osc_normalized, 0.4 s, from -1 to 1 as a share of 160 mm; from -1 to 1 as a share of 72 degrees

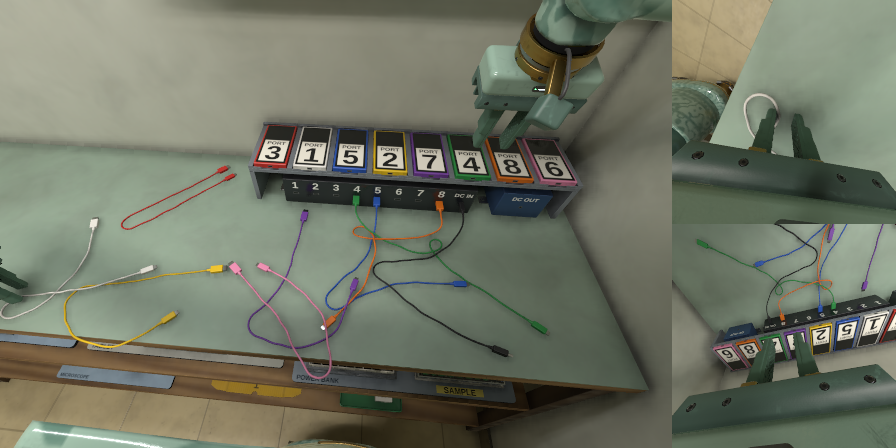R 505 -172 1154, 26 1 -97, -1 100 0, 26. L 347 681 837, 5 -12 -99, 93 36 0, 22. Base. Head 6 52. Camera 125 8 1417, 62 6 -78, 10 -100 0

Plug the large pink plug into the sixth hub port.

[0.000, 0.000, 0.000, 0.000, 0.000, 0.000, 0.53, -0.005, 0.002, 0.130, 0.000, 0.000, 0.000, -0.10, 0.000, 0.000, 0.000, 0.000, 0.000]
